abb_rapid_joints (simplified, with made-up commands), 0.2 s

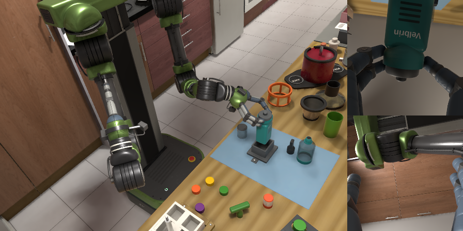R joints 35 32 95 -3 104 2, 337 -390 1186, -81 58 -2, -3 -8 -100, 126, tips 0 -75 146, 12 74 147, -12 74 147. L joints -36 17 107 -67 -88 -51, 657 11 959, 92 -6 -40, 6 100 -1, 48, tips 0 32 144, 12 -34 147, -12 -31 146. Torso joints 497. Base. Camera 976 -772 1745, -53 53 -66, 79 60 -15
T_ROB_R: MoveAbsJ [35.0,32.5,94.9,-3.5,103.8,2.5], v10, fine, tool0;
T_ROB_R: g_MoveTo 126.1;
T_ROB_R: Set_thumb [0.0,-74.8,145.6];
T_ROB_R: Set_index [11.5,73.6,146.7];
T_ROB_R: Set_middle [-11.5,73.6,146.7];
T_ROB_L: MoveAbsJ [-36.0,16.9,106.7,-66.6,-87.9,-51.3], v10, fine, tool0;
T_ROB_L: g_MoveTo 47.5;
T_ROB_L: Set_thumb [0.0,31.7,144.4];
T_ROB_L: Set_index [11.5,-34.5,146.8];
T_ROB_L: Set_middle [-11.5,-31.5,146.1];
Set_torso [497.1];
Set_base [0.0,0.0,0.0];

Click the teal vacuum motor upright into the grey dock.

T_ROB_L: MoveAbsJ [-36.1,16.3,106.8,-67.0,-87.2,-51.3], v20, fine, tool0;
T_ROB_L: g_MoveTo 32.5;
T_ROB_L: Set_thumb [0.0,-1.7,130.8];
T_ROB_L: Set_index [11.5,-3.3,136.9];
T_ROB_L: Set_middle [-11.5,-5.0,137.8];
